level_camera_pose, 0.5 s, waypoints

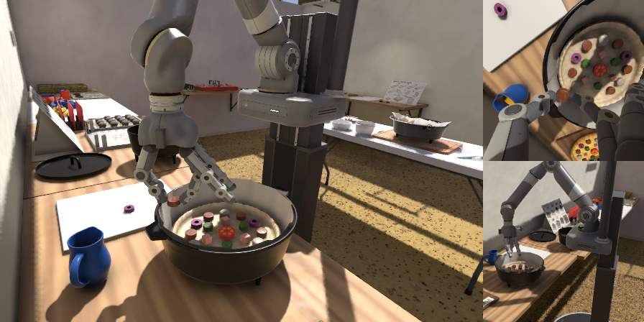R -130 271 506, 3 100 0, 100 -3 0, 22, tips 0 -25 176, 30 118 163, 0 21 178, -30 119 162. Base. Camera 439, 2 35 94, 100 -5 0
R468568377503600500600497500022t500500500i500500500m500500500r500500500 B500500500

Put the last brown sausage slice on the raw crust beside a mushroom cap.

R487572366503600500600497508020i500504496m500498499r500503497
